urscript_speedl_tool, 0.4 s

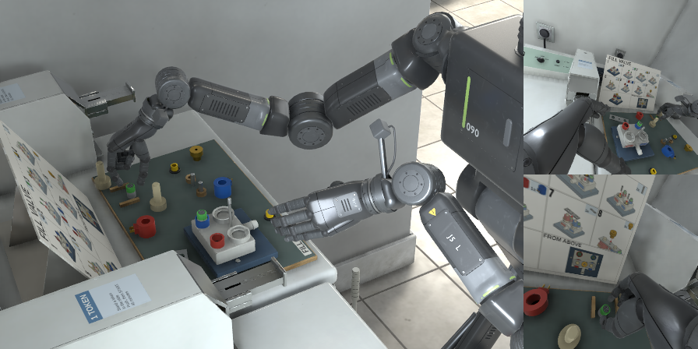R -313 1085 1481, 1 98 -21, -100 0 -3, 16, tips 15 25 125, 15 68 125, 7 44 74, -10 40 66, -21 39 60. L 43 926 1185, -43 57 69, 85 0 53, 96, tips 15 12 123, 21 -106 124, 4 -106 125, -13 -107 122, -28 -104 102. Base. Camera 1141, -2 59 81, 100 3 0

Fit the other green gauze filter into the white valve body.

speedl(in_tool([0.001, 0.003, 0.020, 0.00, 0.00, 0.00]), a=5) # right
rq_move(213) # right
set_thumb([0.000, 0.000, 0.000]) # right
set_index([0.000, 0.000, 0.000]) # right
set_middle([0.000, 0.000, 0.000]) # right
set_ring([0.000, 0.000, 0.000]) # right
set_little([0.000, 0.000, 0.000]) # right
speedl(in_tool([0.000, 0.000, 0.000, 0.00, 0.00, 0.00]), a=5) # left
rq_move(0) # left
set_thumb([0.000, 0.000, 0.000]) # left
set_index([0.000, 0.000, 0.000]) # left
set_middle([0.000, 0.000, 0.000]) # left
set_ring([0.000, 0.000, 0.000]) # left
set_little([0.000, 0.000, 0.000]) # left
set_base([0.000, 0.000, 0.000])
